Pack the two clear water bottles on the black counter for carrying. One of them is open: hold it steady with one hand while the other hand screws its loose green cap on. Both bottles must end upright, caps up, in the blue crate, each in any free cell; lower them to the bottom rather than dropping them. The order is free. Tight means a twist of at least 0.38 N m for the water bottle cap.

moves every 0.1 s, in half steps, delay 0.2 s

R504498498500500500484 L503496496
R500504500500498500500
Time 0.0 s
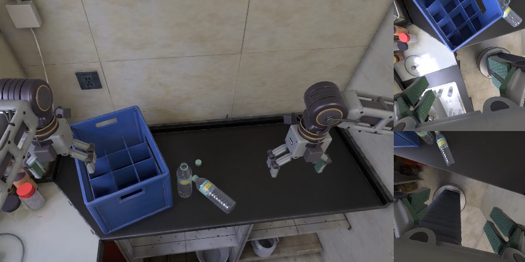C548 R567652352500600500599500512112e664611335 L419643343501600500599499513112e426598242

R494512505500496500500
R484530513500492500500
R473548522500488500500
R464566531501484502500
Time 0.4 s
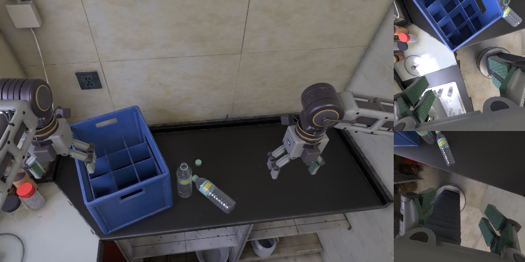C548 R565656354500600500599500515096e662613337 L419643343501600500599499513112e426598242

R456578538501482502500
R455584539501480502500e451534527
R455586539501480502500e452534524
R453586540503480501500e447538524
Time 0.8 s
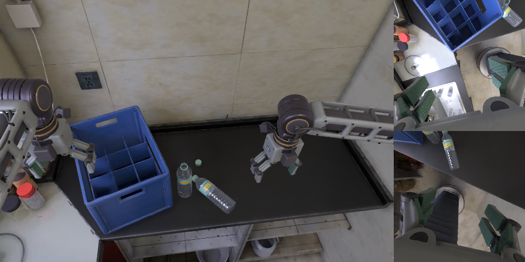C548 R555673362500600499596500528096e653620343 L418643343501600500599499513112e426598242

R453584540503480501500
R453584540501480502500
R454586541501478502500
R452586542502478504500
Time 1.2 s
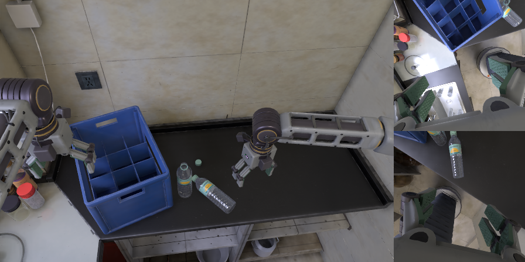C548 R545692371501600499591500542096e641629348 L418643343501600500599499513112e426598242

R452586542502480504500
R454584541503480501500
R453584540503480501500
R453584540504480503500
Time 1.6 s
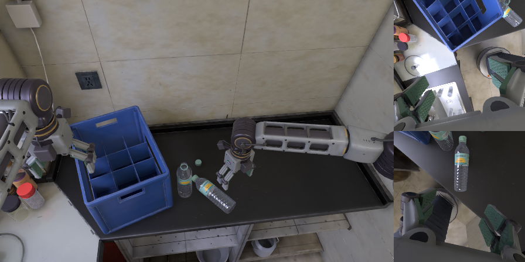C548 R534712381501600499582500557096e628640350 L418643343501600500599499513112e426598242

R453582540504480503500
R456578538501480502500
R461570533501482502500
R471552526504488503500
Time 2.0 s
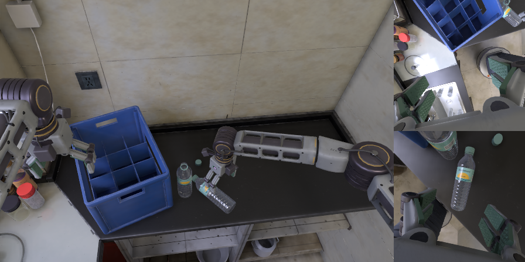C548 R523731390501600499573500569096e612651348 L418643343501600500599499513112e426598242

R483530515504492503500
R493512508
R501502502
R504498498
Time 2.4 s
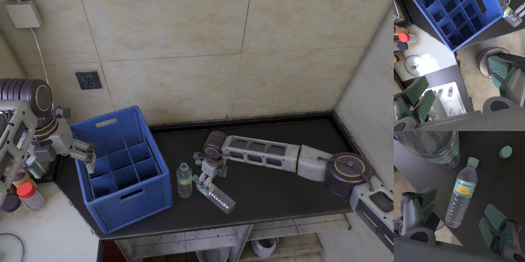C548 R518739395500600499568500574096e603657345 L418643343501600500599499513112e426598242

hold
hold
hold
hold
R505494497
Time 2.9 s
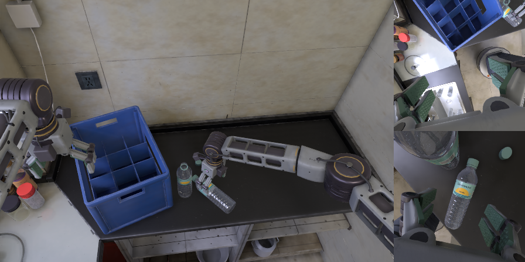C548 R518740395500600500568500573096e603657345 L418643343501600500599499513112e426598242

R505492497
hold
hold
hold
R503506496500500500494
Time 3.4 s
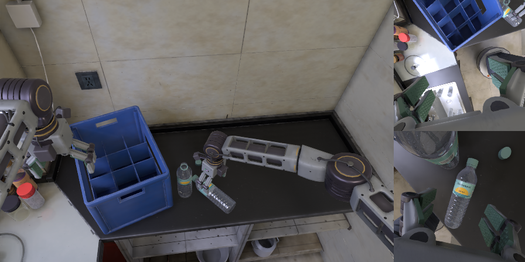C548 R518739395500600500568500573096e604657346 L419643343501600500599499513112e426598242

R504518498
R506534499
R507548501500502500500
R509562500
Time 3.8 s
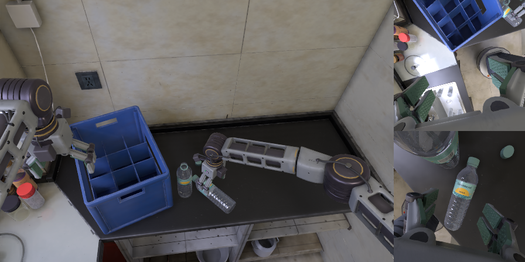C548 R519744395500600500568500573090e603659345 L418643343501600500599499513112e426598242

R509570500
R507564501
R506552499
R504538498503502501500
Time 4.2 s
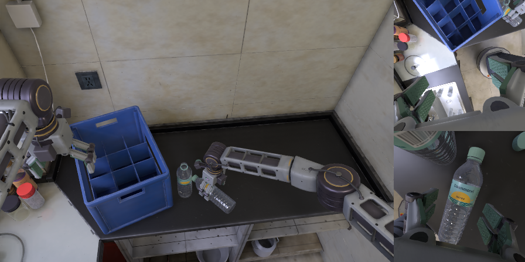C548 R520759396500600499568500573090e598667342 L418643343501600500599499513112e426598242

R504528498
R503518496
R503510496500500500500
hold
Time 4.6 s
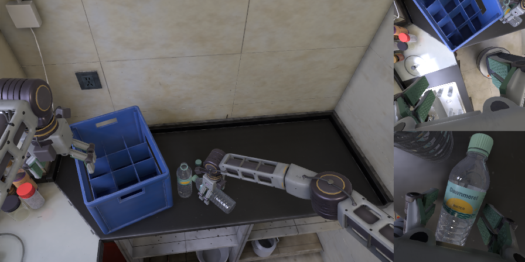C548 R520767396500600500569500572090e596672339 L418643343501600500599499513112e426598242

hold
hold
R505496497500500500462
hold
hold
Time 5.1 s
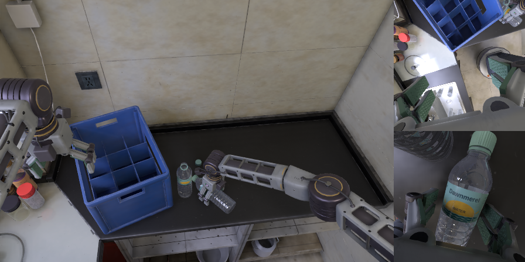C548 R520767396500600500569500572090e595672339 L418643343501600500599499513112e426598242

R503496496
hold
hold
hold
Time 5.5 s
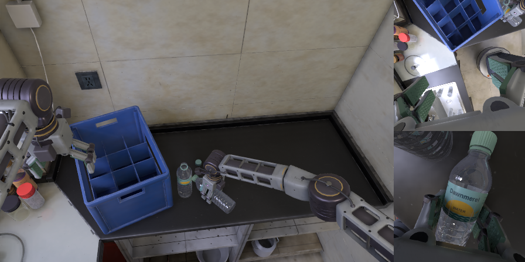C548 R520767396500600500569500572056e595672339 L418643343501600500599499513112e426598242

hold
R503490496 L512504501504500498460
R503482496 L525512505507498492460
R504464498 L543528510514498484460
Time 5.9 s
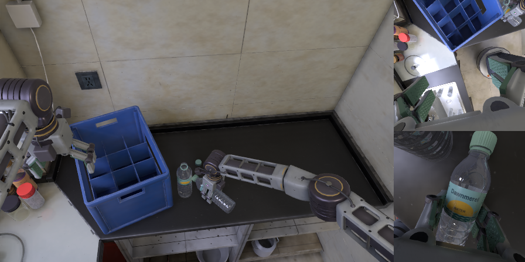C548 R520767396500600500569500572055e595672339 L419643343501600500599499513112e426598242

R504448498 L559540515522498478460
R504436498502498504500 L570548518527496473477
R504436498503498505500 L575552520528496472500e472572480
R504448503504498507500 L573550521527496473500e481560480
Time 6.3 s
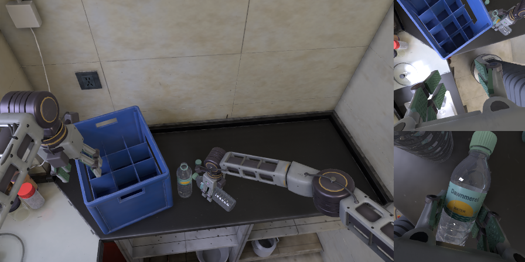C548 R520760396500600500569500572055e601667342 L429651347514598513598484514059e420611238

R504460504505498511500 L568544519523496475500e485554483
R507466505507496514500 L565542518521498476500e490540485
R508468507511494521500e555484515 L570544523522500478500
R509474509516492528500e565488514 L579550527523504479500
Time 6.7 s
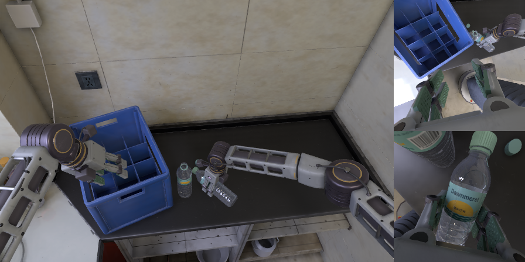C548 R521751397493600505568502574055e610662346 L444663352532589532592463512059e417621233

R510478511515494526500e558496509 L567536526516506487500
R508484507511496521500e540504504 L551524521509508495500
R504488504509496518500e532506502 L541518519504510500500
R504486504509494518500e530508501 L537514519505510502500
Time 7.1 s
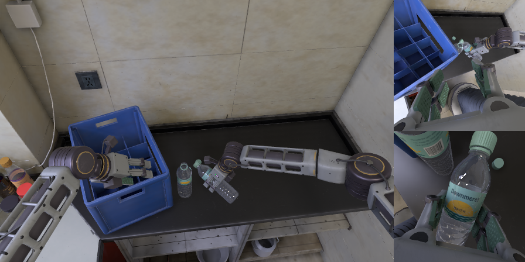C548 R522747399474595514563505577055e624660349 L459672359544580542587451503059e415629236

R506488504508496516500e529508499 L533514517504508503500e490618552
R506486504509496513500e522504500 L531508513501510506500e502620562
R507488501508496512500 L531508513499510507500
R506488504506498512500 L530504516499510507500
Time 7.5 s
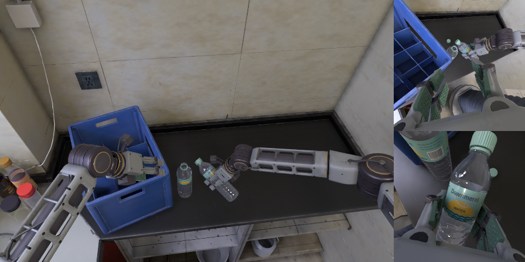C548 R522746400462590520559508580055e632661348 L466676364546579540587452495059e413650246

R506488504506498512500 L530504519499512507500
R506488504506496512500 L530504519497512508500
R506488504508496516500 L536508522498512510500
R507486505513494521500 L548510532498518514500
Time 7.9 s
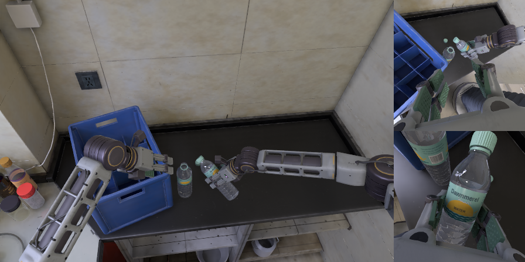C548 R523744402453585524557509582055e637662348 L473678368545582535589457488059e416664259

R508482507514494524500 L559514537496524518500
R510480511516494528500 L567514544497526520500
R512482510518492531500 L575516552496530522500
R511482508518492531500 L571514547495528521500
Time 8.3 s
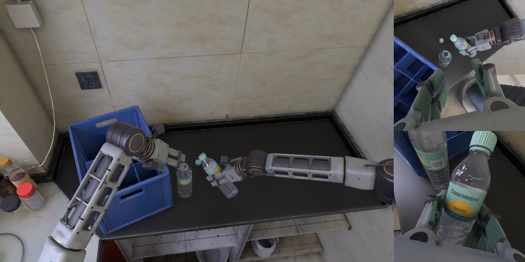C548 R524743403441575528552509585055e643665346 L482681375541587527591465477059e422671274

R507484505514494522500e513504495 L554510536496520515500
R502488499508494516500e491470509 L539506523499516512500
R502486499507496514500e475436522 L531506518500514509500
R504488500509498513500e463422525 L532506520500512509500
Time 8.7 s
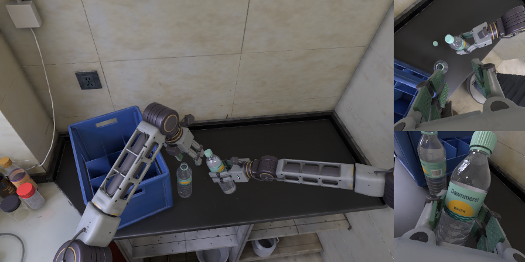C548 R526740406424556532545509589055e650667344 L497685386531594516588477459059e436673297

R508486503511496517500e464436518 L540508529499516512500
R511482504515492526500e485486505 L564514546496526518500
R513480507519490533500e504534494 L583520557494532523500
R513480509521490537500e507558487 L591522559496534527500
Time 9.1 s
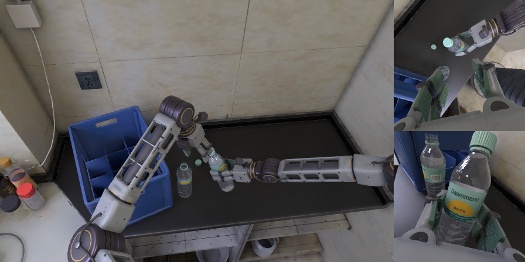C548 R526738408416542534540507591055e647657347 L505687392525596511584484448059e446671309

R514478511521492537500e498560487 L584516556497532524500e598456574
R511480508518494531500e487548491 L572514549497530521500e593454560
R505482502514494524500 L557512541500526518500
R503484501509496518500 L538506526499516512500
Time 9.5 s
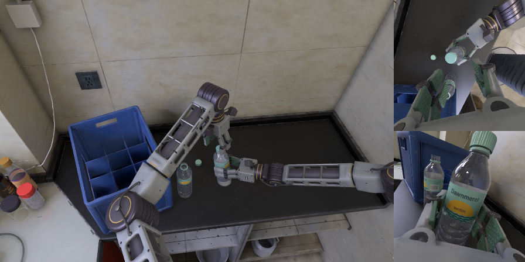C548 R529736411406513532532503595055e648669345 L524692406508600501570495429059e467662325

R502490499505498511500 L522502513501510506500
R499492498 L508500503
hold
hold
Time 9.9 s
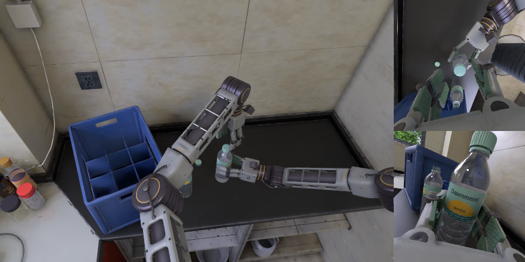C548 R530734412404501529529500596055e646672344 L532694412500600500561500421059e476659329

hold
hold
hold
L500496496
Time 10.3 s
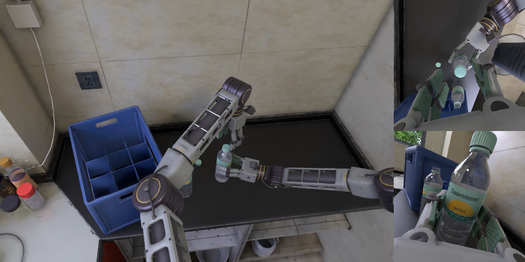C548 R530734412404501529529500596055e646672344 L531694412500600501561501421059e476659329

R498494496 L500494496
hold
R498494496501500502500
hold
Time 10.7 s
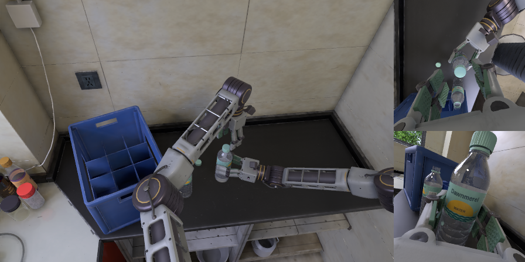C548 R529734412404501529529500596055e646672344 L531694412500600501561500421059e476659329

L500498496498500501488
L500500496
L500504496500500500500
L497516495
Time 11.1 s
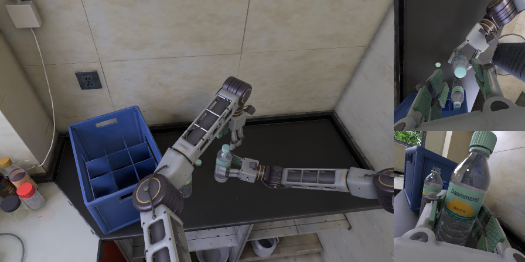C548 R529734412404500529529500596055e646672344 L531694411500600500561500421055e476659329

L495526494
L495534494
L495538494
L495534494
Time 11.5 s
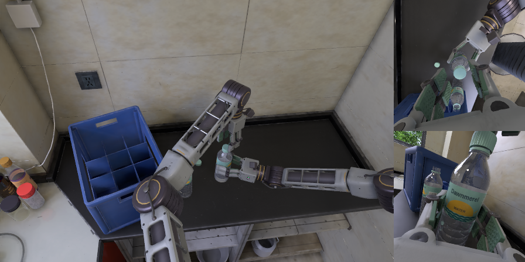C548 R529734412404500529529500596055e646672344 L531699411500600500561500421047e475662328

L497520495
L500508496
L500500496
hold
